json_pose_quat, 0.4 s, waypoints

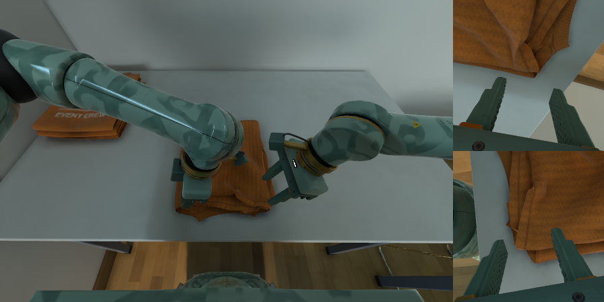R 352 -105 91, -5 42 -90, 100 9 -1, 50. L 344 92 89, -5 35 -94, -100 -8 2, 50. Base. Head 0 54. Camera 183 0 480, 58 0 -81, 0 -100 0
{"right": {"position": [0.352, -0.105, 0.091], "rotation": [0.165, -0.658, -0.721, -0.145], "gripper": 0.050}, "left": {"position": [0.344, 0.092, 0.089], "rotation": [0.114, -0.723, 0.667, 0.136], "gripper": 0.050}, "base": [0.000, 0.000, 0.000], "head": [-0.002, 0.951]}

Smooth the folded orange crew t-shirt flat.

{"right": {"position": [0.352, -0.110, 0.090], "rotation": [0.171, -0.656, -0.719, -0.157]}, "left": {"position": [0.346, 0.096, 0.088], "rotation": [0.146, -0.719, 0.660, 0.162]}, "head": [0.010, 0.939]}
